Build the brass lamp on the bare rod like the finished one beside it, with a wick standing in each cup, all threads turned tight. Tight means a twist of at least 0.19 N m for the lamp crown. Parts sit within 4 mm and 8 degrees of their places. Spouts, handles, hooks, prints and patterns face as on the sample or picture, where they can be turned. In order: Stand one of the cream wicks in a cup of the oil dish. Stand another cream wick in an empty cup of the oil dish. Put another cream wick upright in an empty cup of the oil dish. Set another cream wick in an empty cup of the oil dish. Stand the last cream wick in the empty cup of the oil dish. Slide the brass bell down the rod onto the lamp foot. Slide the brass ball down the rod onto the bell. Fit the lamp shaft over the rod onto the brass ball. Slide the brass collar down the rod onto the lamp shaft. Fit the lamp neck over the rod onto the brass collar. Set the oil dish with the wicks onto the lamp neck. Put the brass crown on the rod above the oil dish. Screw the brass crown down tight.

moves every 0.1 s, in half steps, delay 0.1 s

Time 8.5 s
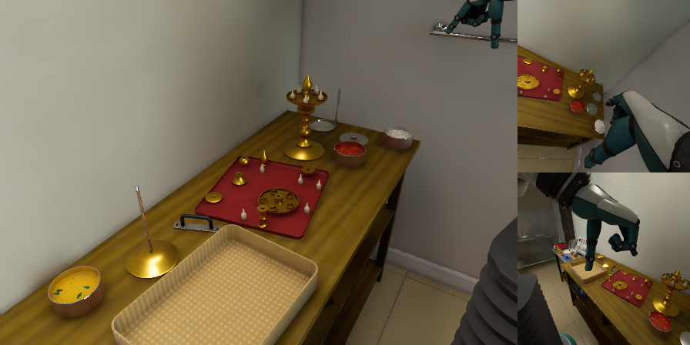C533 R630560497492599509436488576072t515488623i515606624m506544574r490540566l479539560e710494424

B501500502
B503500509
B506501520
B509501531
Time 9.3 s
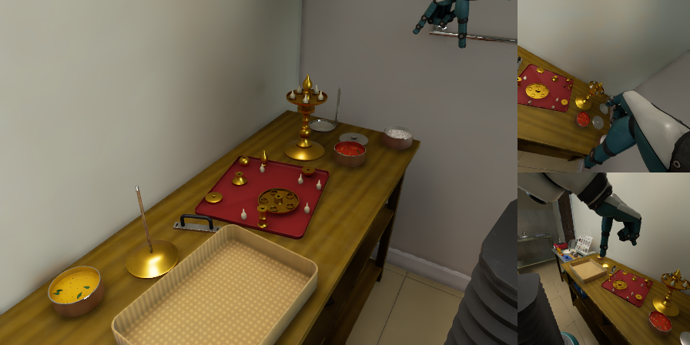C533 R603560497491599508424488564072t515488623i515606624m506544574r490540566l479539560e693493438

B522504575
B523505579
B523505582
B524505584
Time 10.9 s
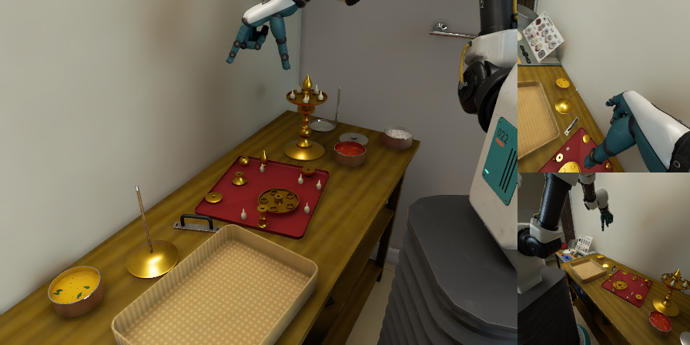C533 R500560450488599500401488501072t515488623i515606624m506544574r490540566l479539560e608494463

hold
hold
hold
hold
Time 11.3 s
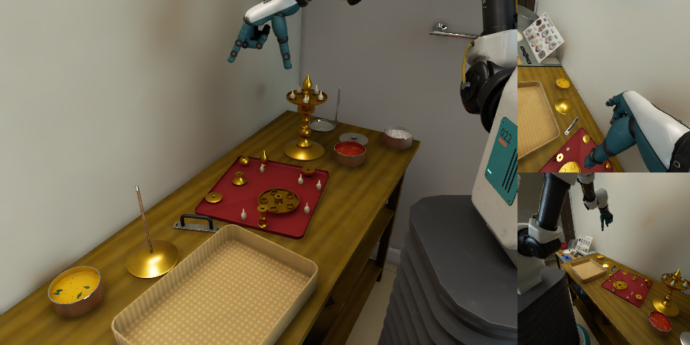C533 R500560450488599500401488502072t515488623i515606624m506544574r490540566l479539560e608493463

hold
hold
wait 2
R500498498
R500498500
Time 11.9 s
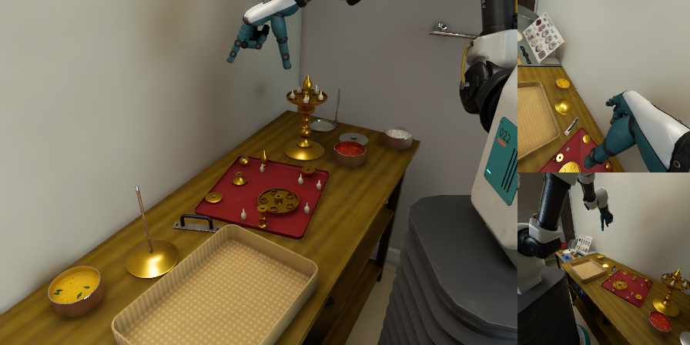C533 R500560450488599500401488502072t515488623i515606624m506544574r490540566l479539560e608494463

R497500504
R497500508498502500500
R496504514
R495506518498504500500
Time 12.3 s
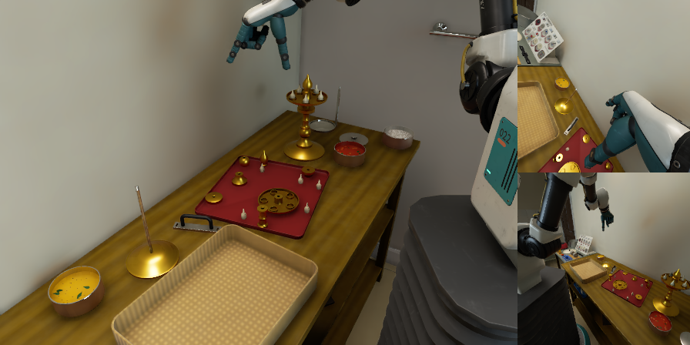C533 R500560452488599499401488502072t515488623i515606624m506544574r490540566l479539560e607496466

R495508520
R495510523498504502500
R492512525498504502500
R492514531498506502500
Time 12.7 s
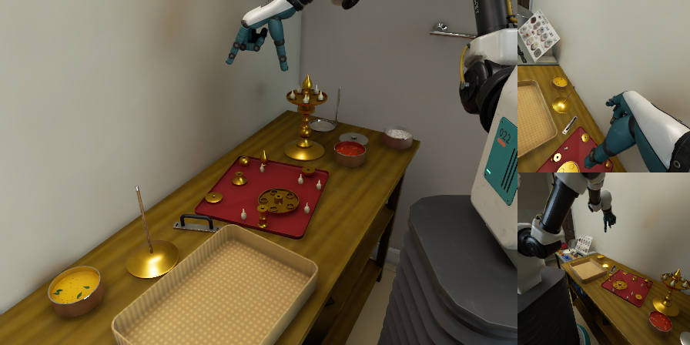C533 R499563457487599498401487505072t515488623i515606624m506544574r490540566l479539560e607502474

R491518535498508502500
R491522537495510503500
R488524539495510503500
R488528541495512503500
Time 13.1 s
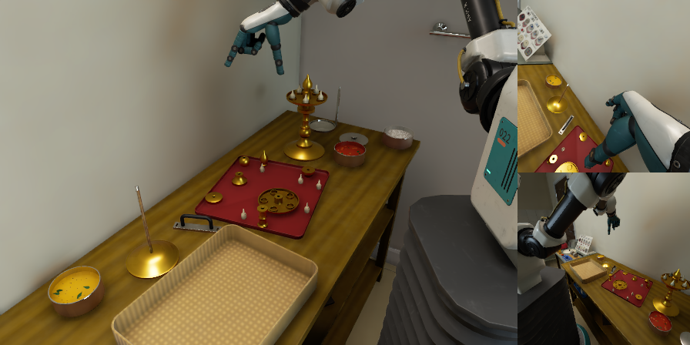C533 R497567463486599496401486510072t515488623i515606624m506544574r490540566l479539560e606511482

R488532543495514503500
R488536545495516505500
R487540547495518505500
R487544547495520505500
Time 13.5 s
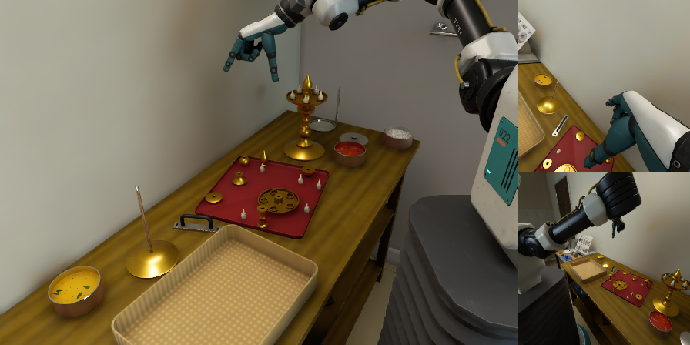C533 R494574473482598494404484521072t515488623i515606624m506544574r490540566l479539560e605531495

R487550547493522505500
R490554545493524505500
R490556543493526505500
R492558539493528505500
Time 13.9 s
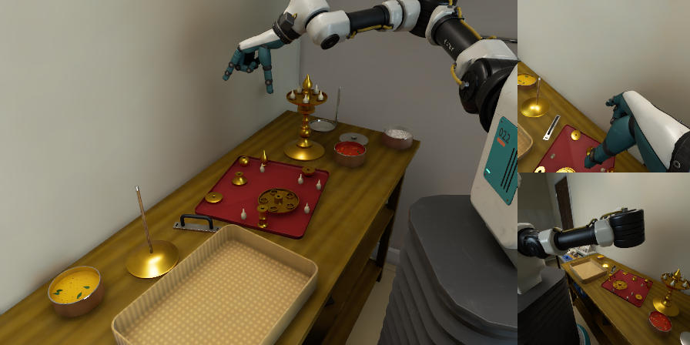C533 R492585482478597492409482536072t515488623i515606624m506544574r490540566l479539560e603552500

R495562536491528505500
R497568532491530505500
R500570530491530505500e487628490
R502570527492532503500e490616482
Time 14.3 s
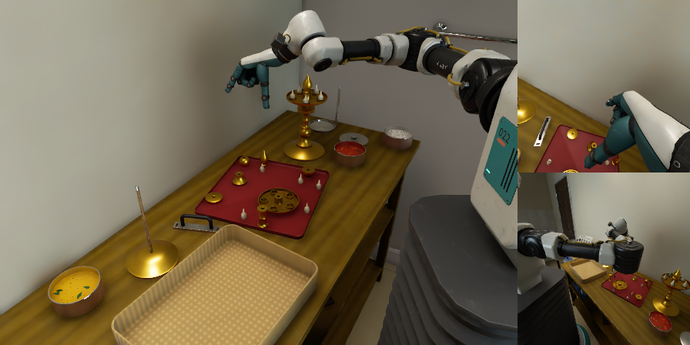C533 R491597489473596491418482554072t515488623i515606624m506544574r490540566l479539560e602575500

R505570521490532501500e492612475
R508572515490532501500
R509570509490532501500
R512568504490530499500
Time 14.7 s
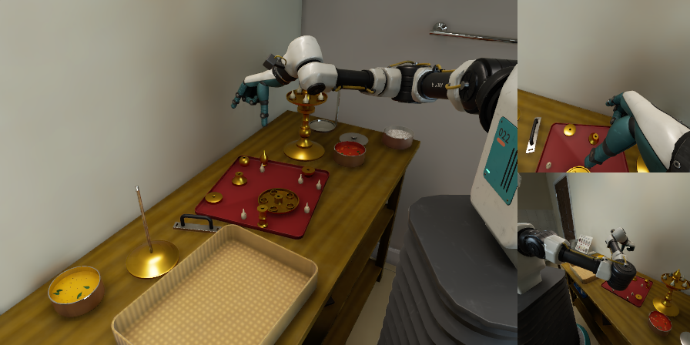C533 R492609493471595490429485569072t515488623i515606624m506544574r490540566l479539560e600590497

R514566500490530499500
R514562498492528499500
R517560494492528497500
R516554490492524497500
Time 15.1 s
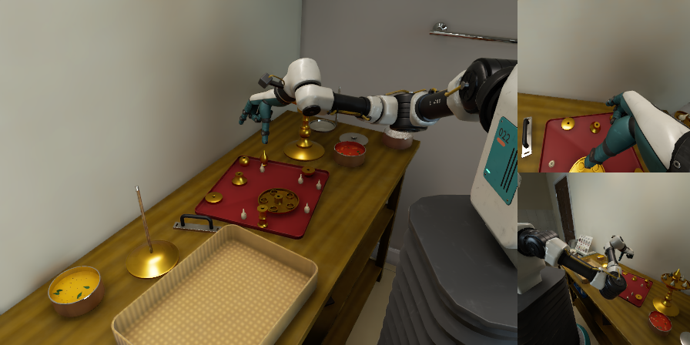C533 R495624493470595490445491583072t515488623i515606624m506544574r490540566l479539560e599610486

R516550488492524497500
R516544486492522497500
R516538486494520497500
R514532486494516497500
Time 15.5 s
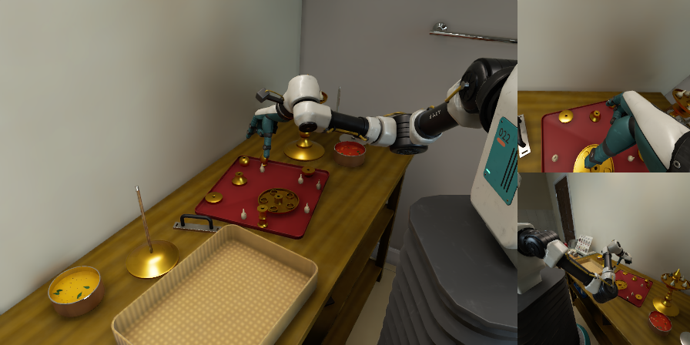C533 R498632491470595489457496590072t515488623i515606624m506544574r490540566l479539560e598619480

R512528488496514497500
R510522489496510497500
R507514491498508498500
R505508493
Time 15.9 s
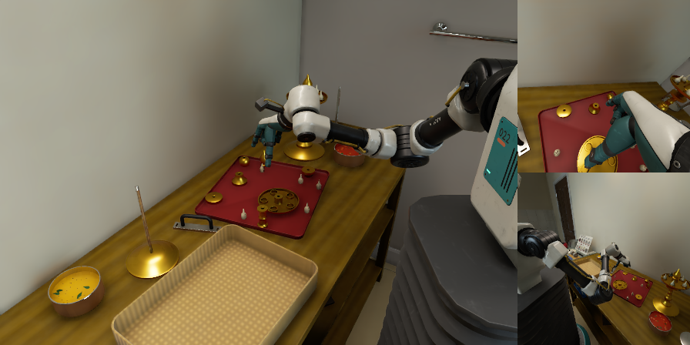C533 R500638489471595490465500594072t515488623i515606624m506544574r490540566l479539560e598625473

R503502494
R501498496500502500500
R500496498
hold
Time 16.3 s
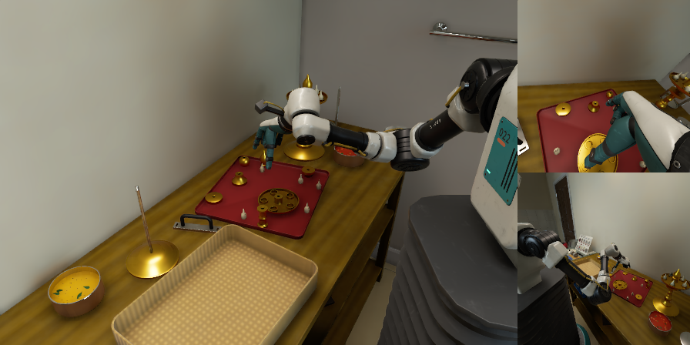C533 R500639489471595490467500594072t515488623i515606624m506544574r490540566l479539560e597626472

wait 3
R501494496
hold
R501494496
hold
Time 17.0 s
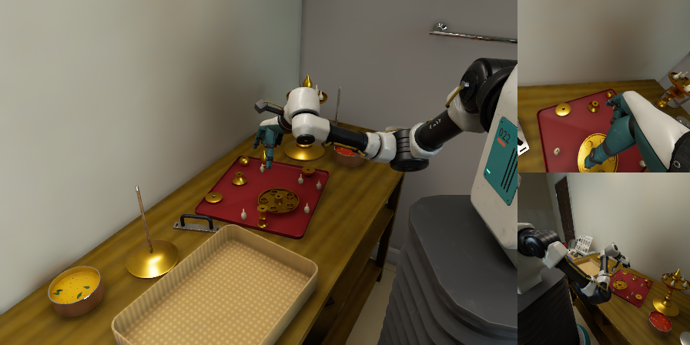C533 R500638489471595490467500594072t515488623i515606624m506544574r490540566l479539560e597626472

hold
R501502506500502500500t500510502i500490502
R501512518500508500500t500512502i500489502
R503526537500518500500t500514501i500487501
R501536549500528500500t500510500i500489500
R502540555500534500500t500509499i500490499
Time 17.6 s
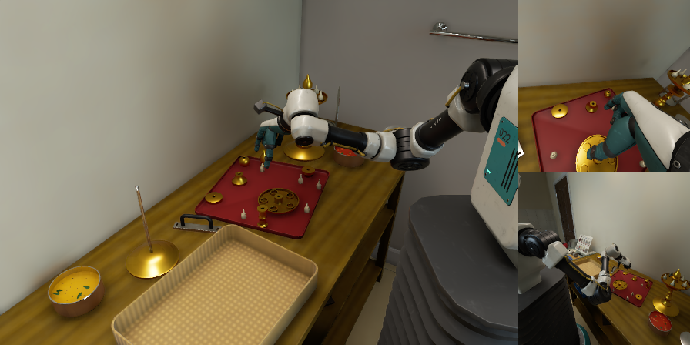C533 R501641492470595491472500596053t515500625i515593626m506544574r490540566l479539560e597626472

R501538553500538500500t500509500i500490500
R501534551500538500500t500510500i500488500
R501532547500540500500t500511500i500488500
R501532547502540500500t500509500i500488500
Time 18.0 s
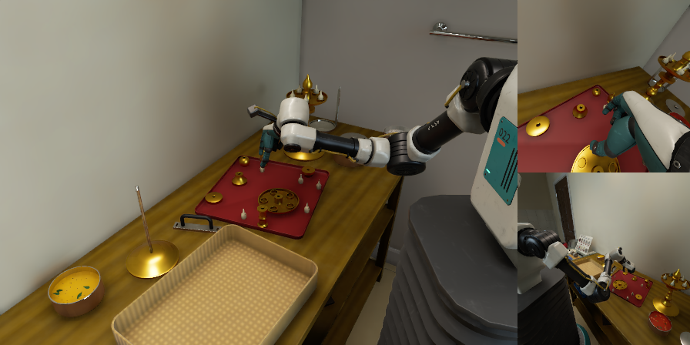C533 R501649504469595498497501600032t515514625i515577626m506544574r490540566l479539560e592628468

R502532545502540500500t500509500i500495500
R502532545502538500500t500509500i500495500
R502532545500538500500t501509498i501489497m500500499r500500499l500500499
R501534547500540500500t500504500i500497500m501500500r499500500l501500500
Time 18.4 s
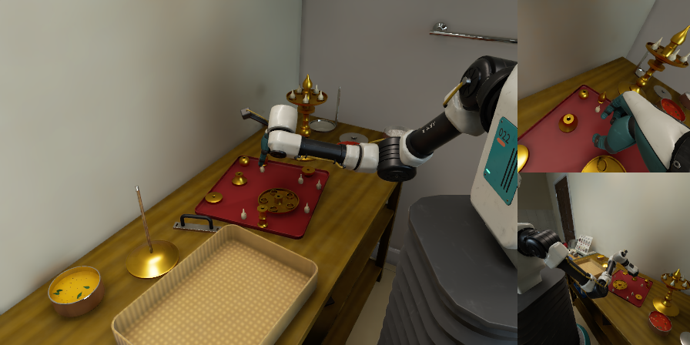C533 R501656514470595507523500597016t515525625i516568626m506544574r490540566l479539560e585629464

R501536551500540500500t501510497i501490497m500500499r500500499l500500499
R502538555502538498500t502521493i503481493m500500497r500500497l500500497
R502540557502534498500t499497501i499504501m500500501r500500501l500500501
R501530547502524500500m500500502r500500501l500500501
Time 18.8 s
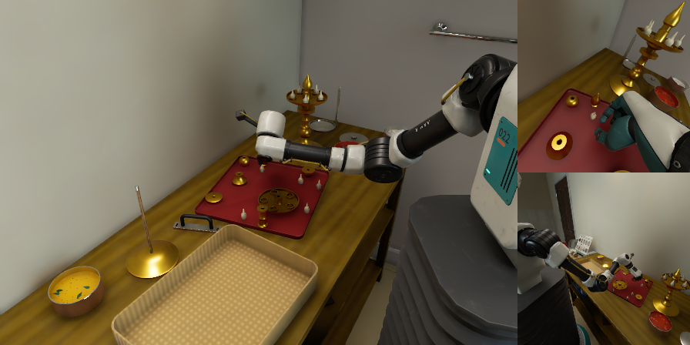C533 R501663523472595513544501590000t517537621i517554622m506544573r490540565l478539558e578627462

R502520531500516500500
R504508515
Rt500499500
hold
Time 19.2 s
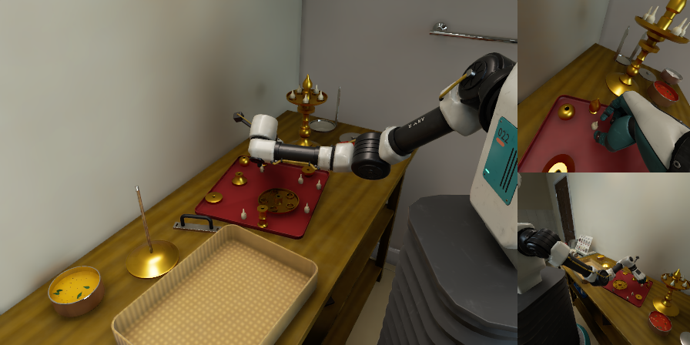C533 R501668530475595516555500584012t515527625i515566625m506544575r490540566l478539559e571624461

hold
hold
hold
R500502502
R497510506
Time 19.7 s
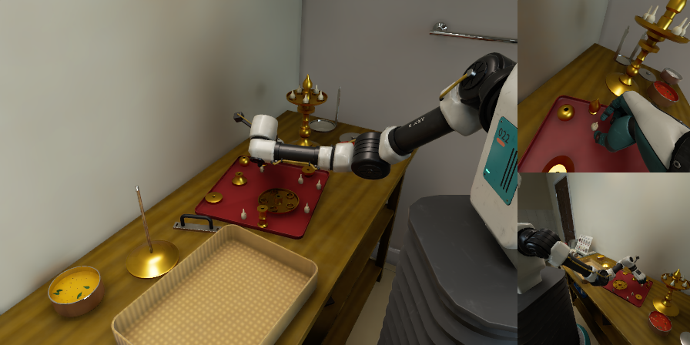C533 R501668530475595517555500584012t515528624i515566625m506544575r490540566l478539559e571624461

R497524510502500502500
R497532510
R499532506
R500522502
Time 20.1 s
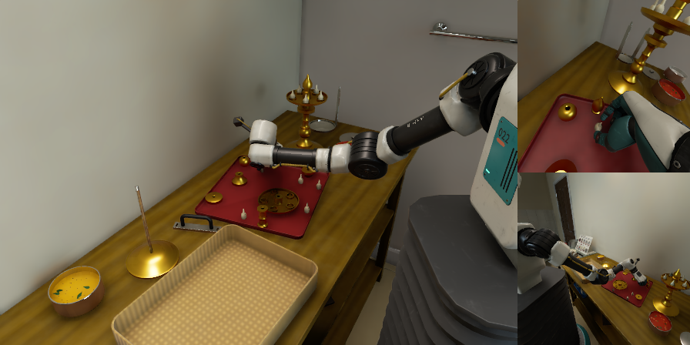C533 R500674532474595517555500584012t515528624i515566625m506544575r490540566l478539559e568623460

R502510500
hold
R502496498
Rt500506500i500495500
hold
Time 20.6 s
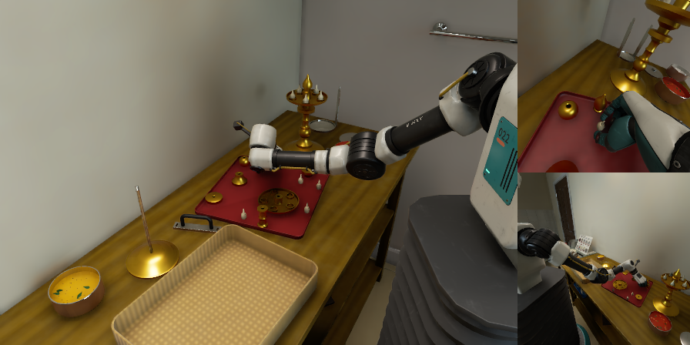C533 R500676533474595517555500584010t515529625i515565625m506544575r490540566l478539559e567623459

Rt500505500i500495500
Rt500505500i501495500
Rt500502499i500498499
Rt501506498i501494498m500500497r500501498l501500498
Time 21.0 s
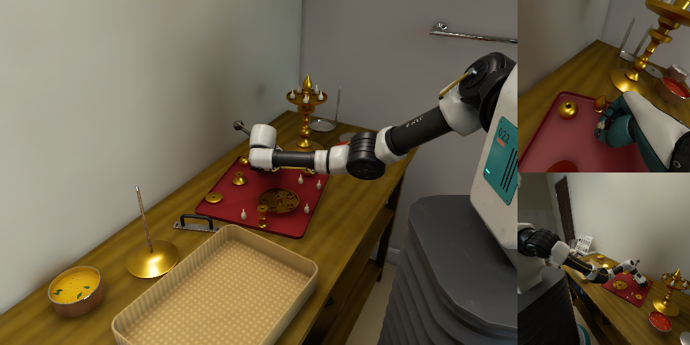C533 R500676533474595517555500584004t515533625i516561626m506544575r490540566l478539559e567623459

Rr500500497
Rt500506498m500500497r500500497l501500497
Ri501494498m500500497r500500497
Rm500500497r500500497l500500498
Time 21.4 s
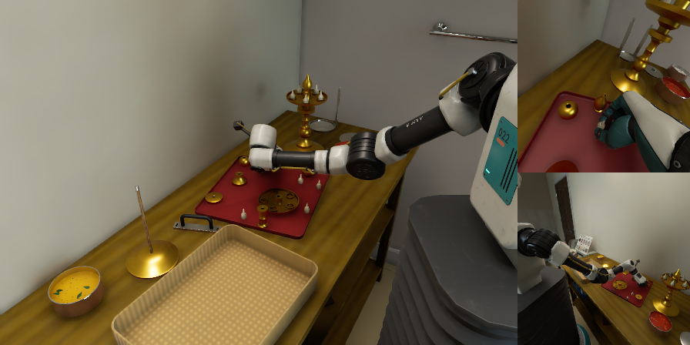C533 R500676533474595517555500584004t515534624i516560625m506544571r490540563l479539557e567623459

Rm500500497l500501498
hold
Rt501506499m500500497r500501499l500501499
hold
R504494499
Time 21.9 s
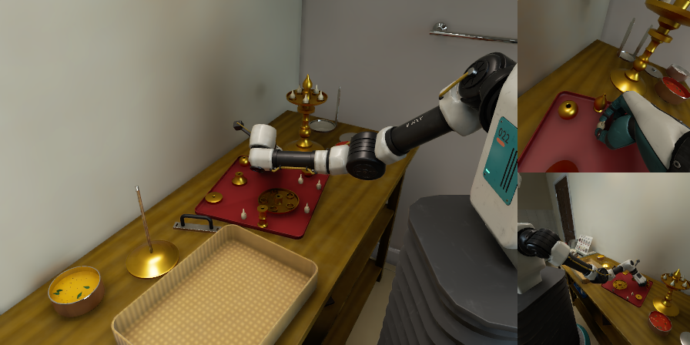C533 R500676533474595517555500584004t515533624i516560625m507544567r490541560l479541554e567623459

hold
hold
hold
R502486498
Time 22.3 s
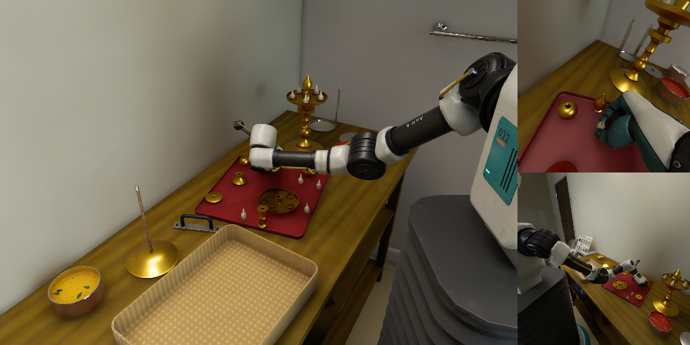C533 R500676533474595517555500584004t515533624i516560625m507544566r490541560l478541554e568623460

R503472496
R508456483500498500500
R517446466500496500500
R529456437500490500500
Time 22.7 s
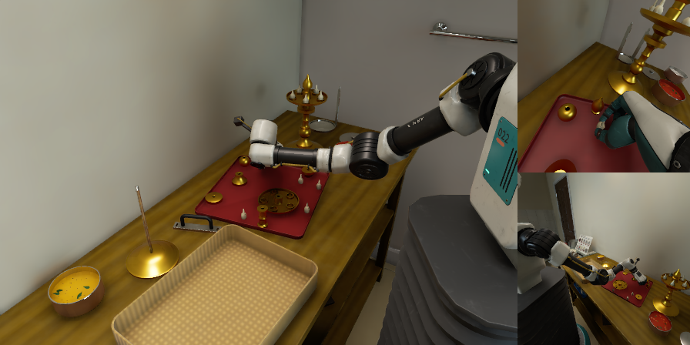C533 R501670530474595517554500584004t515533624i516560625m507544566r490541560l478541554e572625461

R539472413500482500500
R545486395500476500500
R546486391500472500500
R546488391498472500500
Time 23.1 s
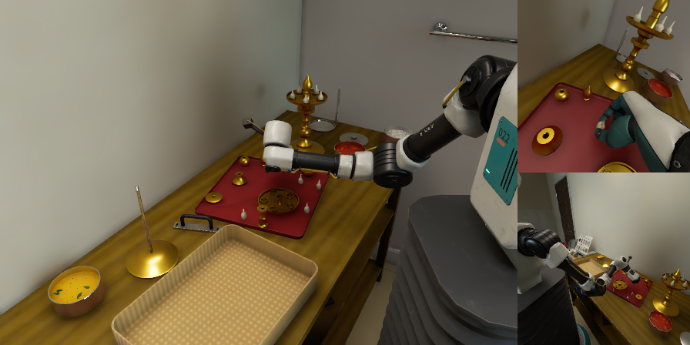C533 R509666513471595514542499591004t515533624i516560625m507544566r490541560l478541554e589633460

R546488391498472500500
R546490391498474500500
R544494393500474500500
R540502403500476500500
